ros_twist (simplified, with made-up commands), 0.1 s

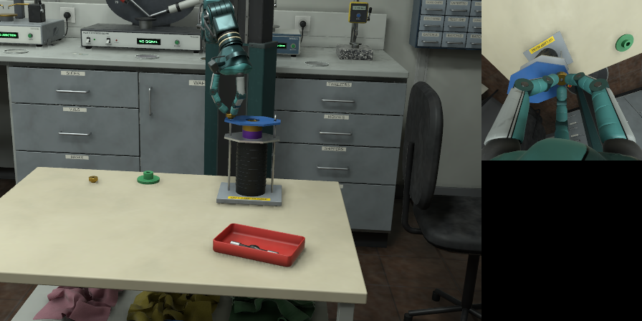R 455 274 243, 0 -1 -100, -54 -84 1, 14, tips 0 -15 153, 13 8 152, -14 8 153. Base. Camera 1868 1031 602, -85 -44 -30, -46 89 3

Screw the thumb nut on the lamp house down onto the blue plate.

twist: {linear: {x: 0.002, y: -0.002, z: 0.005}, angular: {x: 0.00, y: 0.03, z: 2.18}}
gripper: {position: 0.013}
thumb: {thumb_x: 0.000, thumb_y: 0.000, thumb_z: 0.000}
index: {index_x: 0.000, index_y: 0.000, index_z: 0.000}
middle: {middle_x: 0.000, middle_y: 0.000, middle_z: 0.000}
cmd_vel: {linear: {x: 0.000, y: 0.000}, angular: {z: 0.00}}
